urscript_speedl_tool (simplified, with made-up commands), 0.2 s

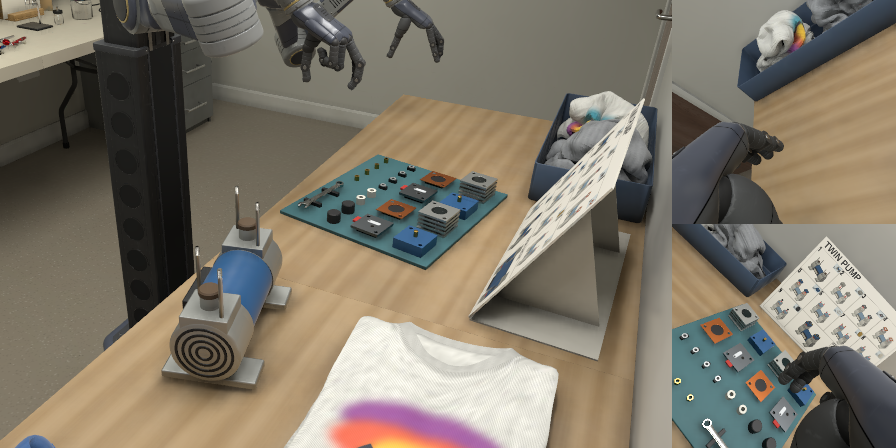R 7 380 1242, 0 100 -1, 96 -1 -26, 74, tips 15 2 124, 24 91 125, 6 91 125, -10 40 66, -22 39 60. L 218 451 1700, 0 100 0, -99 0 14, 96, tips 15 12 123, 21 -106 124, 4 -106 125, -13 -107 122, -28 -104 102. Base. Camera 1425, 2 49 87, 100 -5 0

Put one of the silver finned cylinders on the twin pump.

right: speedl(in_tool([-0.027, 0.081, -0.012, 0.01, 0.00, 0.13]), a=5)
right: rq_move(59)
right: set_thumb([0.000, 0.000, 0.000])
right: set_index([0.000, 0.000, 0.000])
right: set_middle([0.000, 0.000, 0.000])
right: set_ring([0.000, 0.000, 0.000])
right: set_little([0.000, 0.000, 0.000])
left: speedl(in_tool([0.000, 0.000, 0.000, 0.00, 0.00, 0.00]), a=5)
left: rq_move(0)
left: set_thumb([0.000, 0.000, 0.000])
left: set_index([0.000, 0.000, 0.000])
left: set_middle([0.000, 0.000, 0.000])
left: set_ring([0.000, 0.000, 0.000])
left: set_little([0.000, 0.000, 0.000])
set_base([0.000, 0.000, 0.00])
